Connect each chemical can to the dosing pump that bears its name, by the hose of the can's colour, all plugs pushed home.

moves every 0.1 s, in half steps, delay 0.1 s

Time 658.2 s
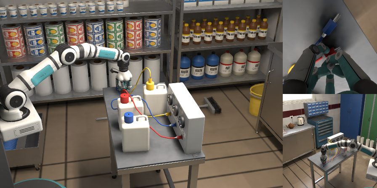C530 R476767725501600503600498503014t500485645i485504616m508513651r492513649l521508590e399676661

R496506493
R497494491501504504500
R500478486505512506500
R504460477511522506500t500509494r502495498
R505452470515530508500t500508494m494488495r503494498
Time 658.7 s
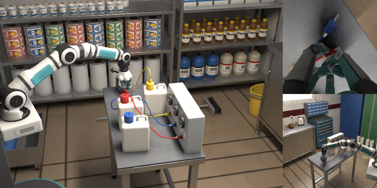C530 R476766724499600505600501499013t500485645i485504616m508512651r492513650l521508590e399674660

R505456470517532509500r504493498
R505466473515528508500t500508494m493488495
R503480483510516505500t500509493m493488494
R500492492504506502500t500510492
hold
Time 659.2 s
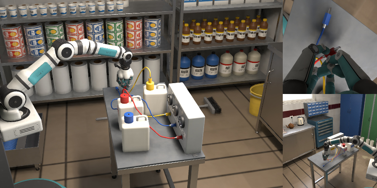C530 R477756718496598518597509475012t500487642i485504616m508512652r493513651l521508590e398665652

hold
hold
hold
R504478475507516504500
R509456451515534510500
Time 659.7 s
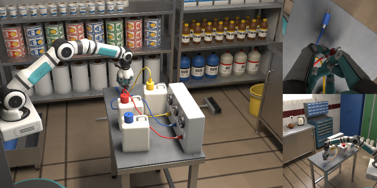C530 R477756718496598519596509474012t500487641i485504616m508512652r493513651l521508590e398663650

R509446437525550515500
R503452436530562521500
R503456436532568525500
R503458436530570526500
R502458435530568529500
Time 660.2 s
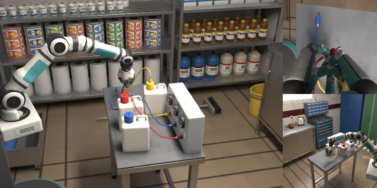C530 R479744702496589545567536435012t500488641i485504616m508512652r493514651l521508590e394649634

R501458434532566531500
R501458431532566531500
R498458428533564532500
R498458428534562534500
R497458429537560534500
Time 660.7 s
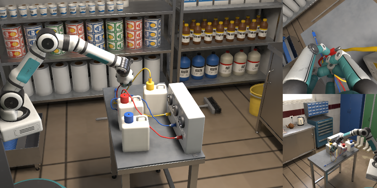C530 R480733687507574567512566426012t500487641i485504616m508512652r493513651l521508590e387641623

R497456429537560534500
R495458428539558532500
R495460428541556532500
R497462429541556532500
R495466431544554533500
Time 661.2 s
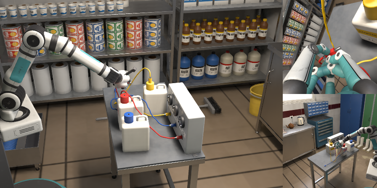C530 R480721666531550581451581469012t500487641i485504616m508512652r494514651l521508590e374632611

R494468435547552533500
R494472438550548533500
R492472439553546533500
R493474440556542530500
R493476440557540529500
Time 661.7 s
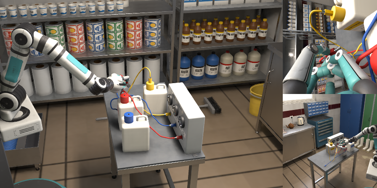C530 R480713650555529579428564526012t500488641i485504616m508512652r494514651l521508590e368629607

R493478440561536527500
R493482440561534525500
R496490440557530520500
R495498445550526516500
R496510457538520508500
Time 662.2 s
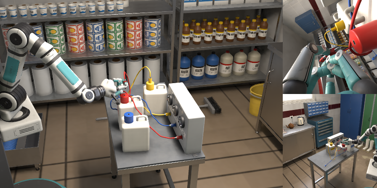C530 R479707633575505566434517573012t500488641i485504616m508512652r494514651l521508590e365629604

R495518472524514505500
R498514486513506502500
hold
hold
R497498500
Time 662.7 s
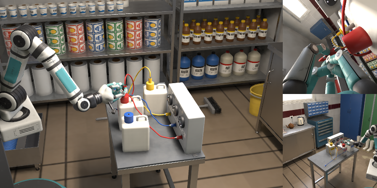C530 R479710626581496558442498582012t500487641i485504616m508511652r494514651l521508590e369630603

hold
hold
hold
R499500501
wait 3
R496502498507502502500
R493508498513502505500
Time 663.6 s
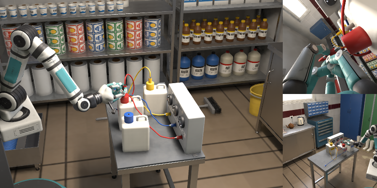C530 R479710627581496558442498581012t500488641i485504616m508512652r494514651l521508590e370630603

R496512498513500505500
R499510499508500503500
R500510497
R499512499
R499512499
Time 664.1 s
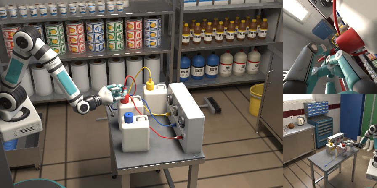C530 R478714626582494557443490581012t500488641i485504616m508512652r494514651l521508590e373632602

R497512500
R496512498
R497514500
R497514500
R497514500
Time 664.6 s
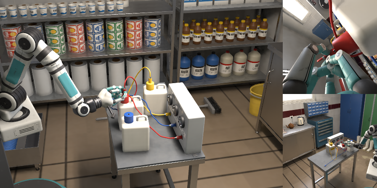C530 R478716626582493557443490582012t500487641i485504616m505512651r492513651l521508590e375633602

hold
hold
R497498500
R497494500
R497494500
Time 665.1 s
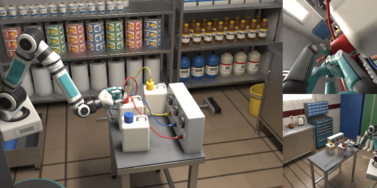C530 R478717626582494557443490582012t500488641i485504616m505512651r492514651l521508590e376633602

hold
hold
Rt500485499m507509501r494508500
Rt500481501m509508501r491508501
Rt500481501m510507501r490507500
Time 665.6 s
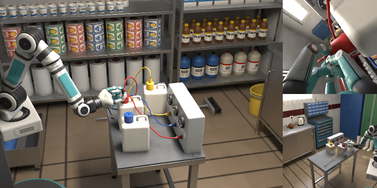C530 R478717627582494557443490581013t500487640i485504616m506512651r492514651l521508590e375633602

Rt500492500m508508500r492508500
Rt500504500m506508499r497504498
Rt500508500m503505498r501501497
Rt500506502m500501497r502498497
Rt500499505m498498496r502498497
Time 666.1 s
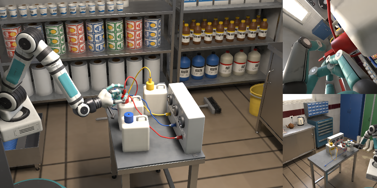C530 R478716626582494557443490581040t500474641i485504616m517523651r483523650l521508590e375633602

hold
Rr500500499
hold
hold
R499496501494506508500
R497492503485514517500
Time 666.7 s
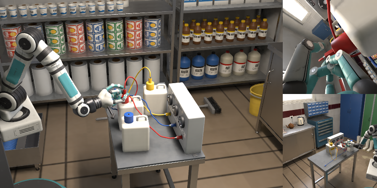C530 R478717626582495556443490582037t500473646i485504616m515521647r485521647l521508590e373632602

R496490504482516519500m501500500
R496492504481516521500
R497492503481518521500
R497490503481518521500
R497492503481516521500
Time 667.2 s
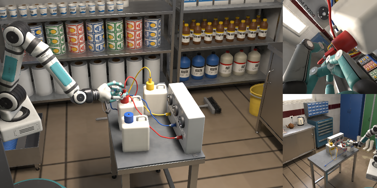C530 R478715627589519542458495591037t500473646i485504616m516521647r485521647l521508590e355625608

R497492503482516519500
R499494501490510512500
hold
hold
hold
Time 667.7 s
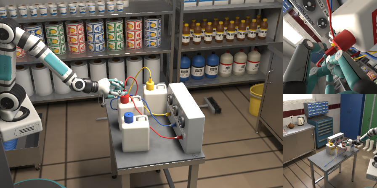C530 R478715627589532531467500594037t500473646i485504616m516521647r485521647l521508590e348624609

hold
hold
R501498499
R503498500
R503500500
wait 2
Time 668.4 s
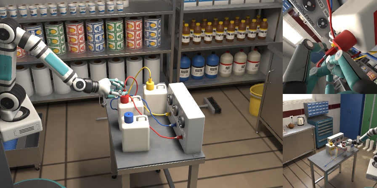C530 R478715628589532532467500594037t500473646i485504616m516521647r485521647l521508590e349624609

hold
Rt500515500m493491500r507491500
Rr508488498
Rm493491500r509488497
Rm492490498r510485493
Rt500506499m493490498r511484491
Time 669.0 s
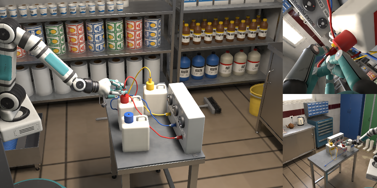C530 R478715628589532532467500594016t500484648i485504616m509514648r491513647l521508590e349624609

Rt500510497m494490498
Rt500517492m494488496
Rt500524485m493487494
Rt500522486
Rr508488491
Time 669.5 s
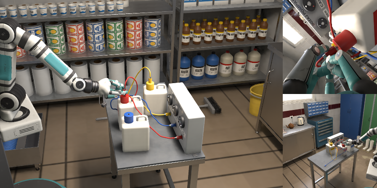C530 R478715628589532532467500594011t500484649i485504616m506510649r493510646l521508590e349624610

hold
hold
R497502497502500493500
R494506497503500486500
R494510497
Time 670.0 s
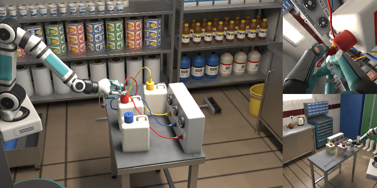C530 R478715628590529532466500594011t500484649i485504616m506511649r493510646l521508590e349624609

R497516497502500496500
R497520497
R497524500499500501500
R497524500
R499516501
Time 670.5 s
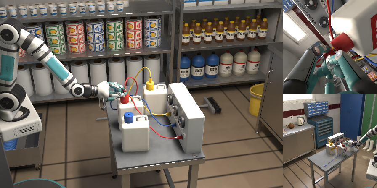C530 R478717627591525532467502594011t500485648i485504616m503511649r491511647l521508590e353625609

hold
hold
R497500500
R497490500
R500490500
R500492500
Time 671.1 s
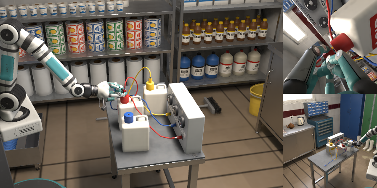C530 R478717627591526532467501594011t500486648i485504616m505512650r493512647l521508590e352625609

hold
hold
hold
hold
R499494499
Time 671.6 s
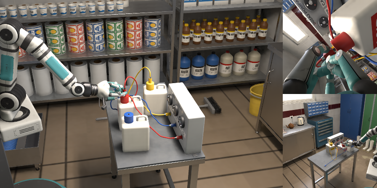C530 R478716627591526532467501594011t500486648i485504616m506512650r494512647l521508590e352625609

R500492497
hold
hold
hold
R496500496506500492500
R495502494512500486500
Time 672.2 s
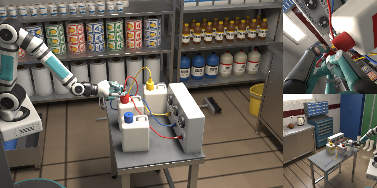C530 R478716627592523533466500594011t500486648i485504616m505512650r494512647l521508590e353625609

R495508494507500490500
R496510496
R497512497
R499512499
R499510499
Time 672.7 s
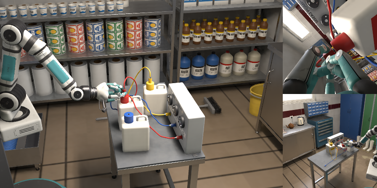C530 R477717627593518533466499594012t500486648i485504616m504513650r493512647l521508590e356626609

hold
hold
R497510497500494503500
R497512497500490503500
R499514496500486503500
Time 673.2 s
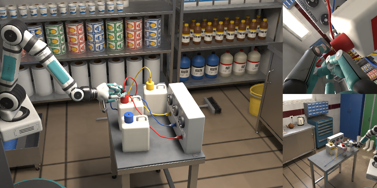C530 R477717627592517536464499593012t500486648i485504616m504512650r492512647l521508590e357626609

R499516496500488503500
R499516499500500503500
R496516501500510503500
R494516503500514503500
R496516501498512504500
